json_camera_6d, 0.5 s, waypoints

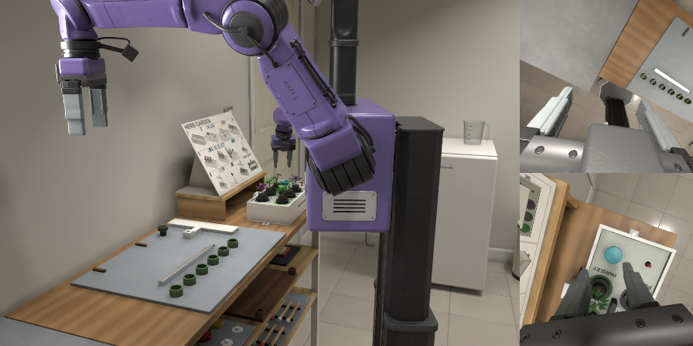R 92 -38 1994, -2 88 47, 99 -4 12, 46. L -324 -92 917, 1 97 24, 7 -24 97, 94. Base. Camera 613, -1 -97 -24
{"right": {"position": [0.092, -0.038, 1.994], "rotation": [-0.120, -0.473, 0.873, 0.993, -0.037, 0.116], "gripper": 0.046}, "left": {"position": [-0.324, -0.092, 0.917], "rotation": [-0.997, -0.006, 0.073, 0.072, -0.242, 0.968], "gripper": 0.094}, "base": [0.000, 0.000, 0.000]}

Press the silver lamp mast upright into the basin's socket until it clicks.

{"right": {"position": [-0.002, 0.010, 1.796], "rotation": [0.045, -0.256, 0.966, 0.999, -0.005, -0.048], "gripper": 0.031}, "left": {"position": [-0.324, -0.092, 0.917], "rotation": [-0.997, -0.006, 0.072, 0.072, -0.243, 0.967], "gripper": 0.094}, "base": [0.000, 0.000, 0.000]}
